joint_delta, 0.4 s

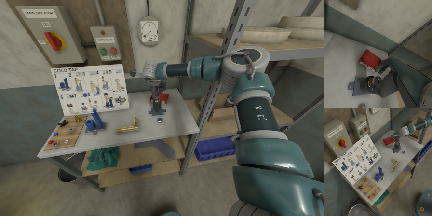R joints 112 31 -119 84 -107 72 -90, 672 -166 132, 0 0 -100, 83 -56 0, 42, tips 17 17 125, 23 74 126, 6 75 125, -10 40 66, -22 39 59. Torso joints 615. Camera 134 -27 524, 71 -23 -67, -31 -95 0

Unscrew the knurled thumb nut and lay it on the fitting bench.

R510505500526498515516498t497502500r500500500l500500500
